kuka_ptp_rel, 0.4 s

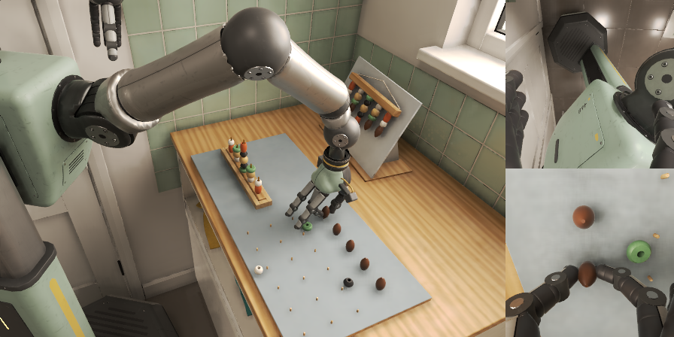R joints 21 128 -66 105 -44 26 -38, 196 -682 43, -1 2 -100, -57 82 3, 15, tips 0 -20 145, 23 91 138, 0 13 146, -23 91 139. L joints 162 -11 -95 82 -65 84 -127, 226 -169 410, -22 3 -98, -82 -55 17, 126, tips 0 76 145, 23 -74 147, 0 -74 147, -23 -74 147. Torso joints 684. Camera -516 -631 728, 77 15 -63, 20 -98 1

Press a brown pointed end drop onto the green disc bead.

R: PTP_REL {A1 -0.02, A2 3.57, A3 2.74, A4 1.28, A5 -2.10, A6 2.95, A7 0.22}
R: GRIP(0.7)
R: SET_index({index_x 0.0, index_y -7.3, index_z 4.4})
R: SET_ring({ring_x 0.0, ring_y -2.7, ring_z 1.7})
